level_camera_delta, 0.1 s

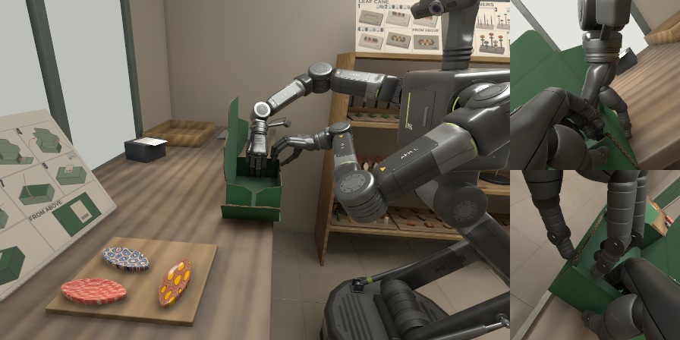R 35 366 944, -1 100 0, -4 0 -100, 5, tips 17 38 123, 20 57 125, 5 59 125, -13 58 123, -27 58 109. L 96 309 925, -53 84 10, 83 54 -12, 20, tips 15 -30 125, 24 -68 127, 4 -63 126, -13 -64 122, -27 -66 110. Base. Camera 1167, 1 35 94, 100 -4 0

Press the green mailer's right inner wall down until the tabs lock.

R499505500500500499495t502513495i500493498m499498499r500497499l500500500 L494492491495496490483t500500500i496533486m500500500r500500500l500500500
